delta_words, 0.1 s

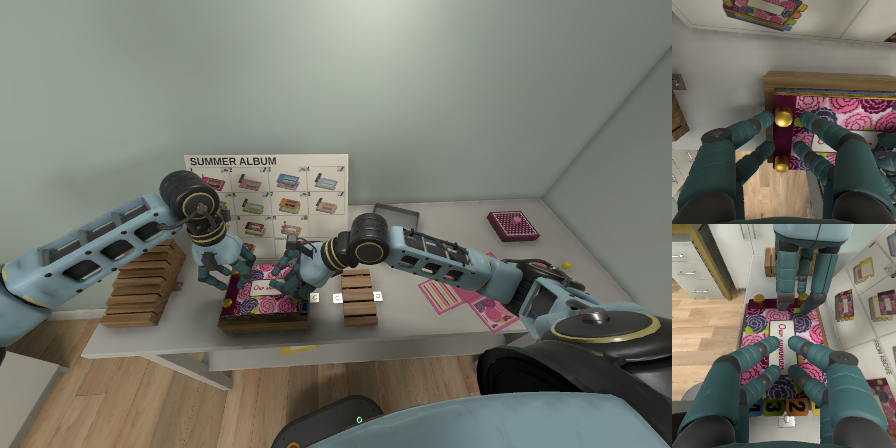R -114 465 250, -77 63 -1, -2 -1 100, 8, tips 18 -12 131, 19 12 131, -19 12 131, -19 -11 131. L -226 476 263, 1 100 -9, 100 -1 8, 26, tips 19 24 132, 19 -18 131, -19 -18 131, -19 18 131. Base. Head -20 49. Camera 566, 0 75 66, 100 0 0

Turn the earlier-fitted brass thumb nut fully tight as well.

R left 1 down 6 tipaway 0 close 1t500500500i500500500m500505502r500492503 L left 1 down 3 away 1 tipaway 0 close 8t500494499i500504499m500504499r500495499 B500500500
